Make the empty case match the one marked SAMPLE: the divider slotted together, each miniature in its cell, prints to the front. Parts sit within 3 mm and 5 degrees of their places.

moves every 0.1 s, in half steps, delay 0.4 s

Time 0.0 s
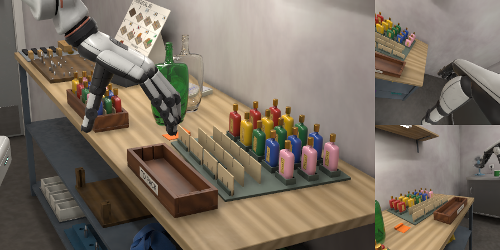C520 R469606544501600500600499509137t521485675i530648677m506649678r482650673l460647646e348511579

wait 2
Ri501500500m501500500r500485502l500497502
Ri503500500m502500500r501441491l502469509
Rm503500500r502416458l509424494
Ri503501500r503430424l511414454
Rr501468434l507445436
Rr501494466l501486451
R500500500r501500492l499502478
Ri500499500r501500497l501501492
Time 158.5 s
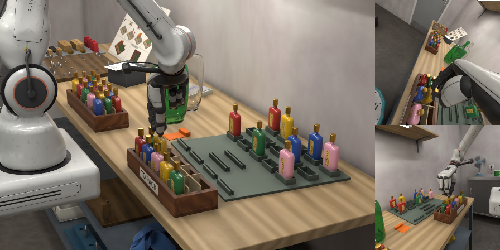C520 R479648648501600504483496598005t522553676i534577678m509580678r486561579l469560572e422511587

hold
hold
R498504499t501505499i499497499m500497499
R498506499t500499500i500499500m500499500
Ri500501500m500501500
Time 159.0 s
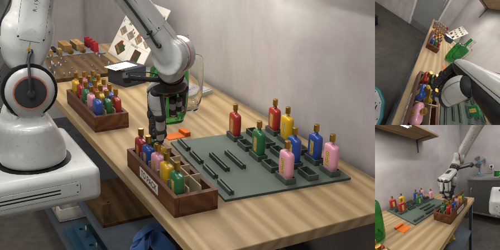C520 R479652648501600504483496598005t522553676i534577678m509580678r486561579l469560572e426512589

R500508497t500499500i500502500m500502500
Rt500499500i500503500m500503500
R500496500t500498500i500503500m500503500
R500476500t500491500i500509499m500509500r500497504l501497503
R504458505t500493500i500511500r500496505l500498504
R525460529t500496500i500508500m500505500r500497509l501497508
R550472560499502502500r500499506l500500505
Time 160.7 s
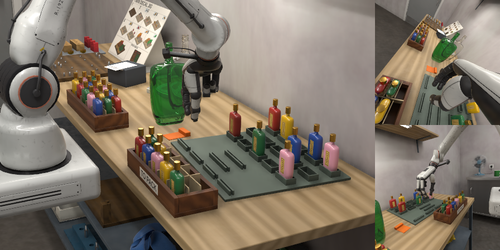C520 R504646679500600501485499599025t522543677i534590678m509590678r486557592l469557583e444520603

R569490581
R564492574
R549496558502502497500
R534500538
R517500518
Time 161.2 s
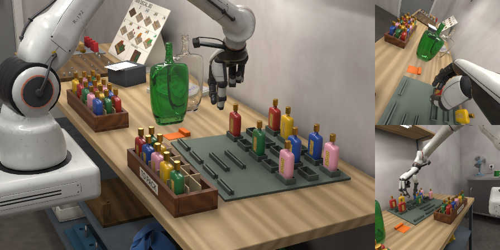C520 R521645700499600499488501599025t522543677i534590678m509590678r486557594l470556584e459533617

R508500506
hold
hold
hold
hold
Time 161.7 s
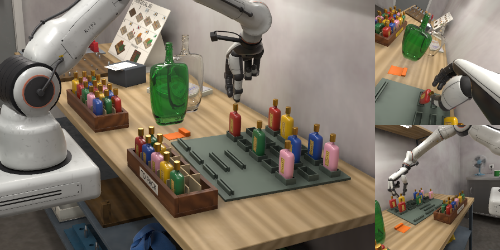C520 R535644716499600499489501599025t522543677i534590678m509590678r486557594l470556584e466546625

hold
hold
hold
R498496496
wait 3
R498514496t499503500i500497500m500497500
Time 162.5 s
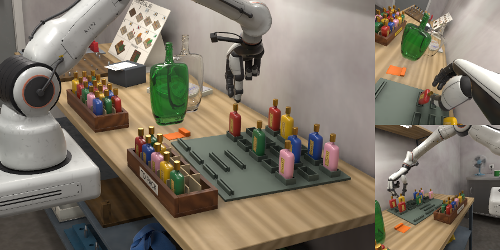C520 R535644716500600500490500599025t522543677i534590678m509590678r486557594l470556584e466546625

R498530496t499505500i500495500m500495500
R498536496t500505500m500494500
R500528497502500501500t500505500i499495500m500494500
R498518496t500505500i500495500m500494500
R500510497t500505500i500495500m500494500
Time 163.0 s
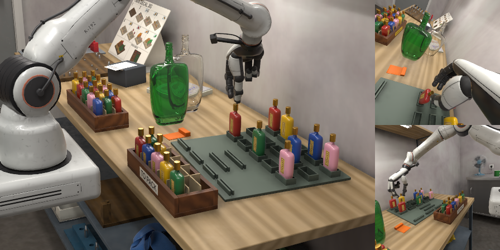C520 R535646716500600500490500599022t521545677i534588678m509588678r486557594l470556584e466545625

Rt500502500i500495500m500494500
Rt500500499i500495500m500500499
Rt500504499i499499500m499498499
Rt501510498i499499499m499496498r500500498l500500498
Rt501511497i499498498r500500496l501500496
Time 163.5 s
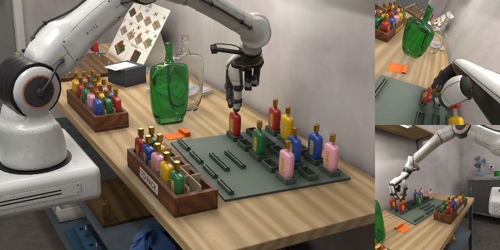C520 R535652716500600500490500599008t521551677i534581678m509580679r486557594l470556584e468548626

Ri499496498m500495498r500500496
R498494496r500500496l501501496
R498476496t500508498r500500496l501501496
R494458488r500500496
R479454459t500509498r500501496l500501497
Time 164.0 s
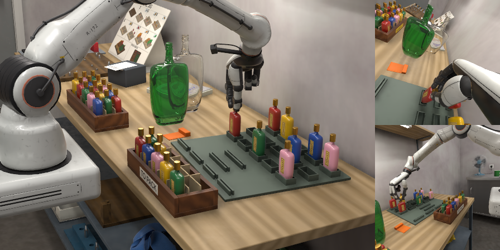C520 R535652716500600500490500599006t522553677i534580678m509579678r486557591l470556582e468548626

R463460424500498500500r500501496l500501497
R453470404t500510497i499495498m500494497r499501496l500501497
R448478397502496501500t500511496i499494498r499501496l500501497
R448484397r499501497
R449486398500496503500r500502498l500501498
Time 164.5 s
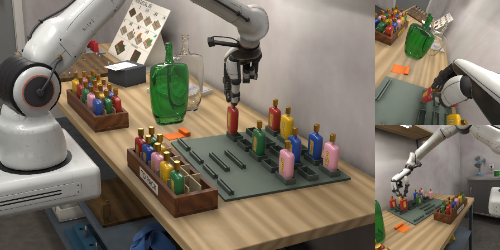C520 R533646712500600500490500599006t522552677i534580678m509579678r486557585l470557577e465542623

R446486399500494503500r500502499l500501499
R445484400r500502499
R444484399498496503500
R442484401498494503500
R441484402499494502500
